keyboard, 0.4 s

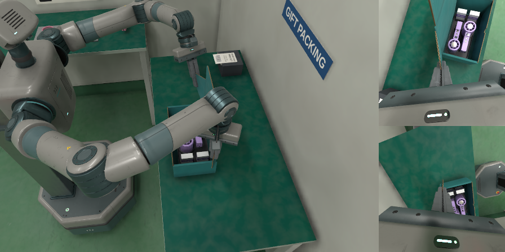R 84 765 463, 2 100 4, -96 1 29, 2. L 33 812 846, 22 91 -36, -86 1 -51, 2. Base. Camera 977, 0 80 60, 100 0 0

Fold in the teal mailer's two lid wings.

R> a21 w16 e28 x2 L> a21 s26 q28 x2
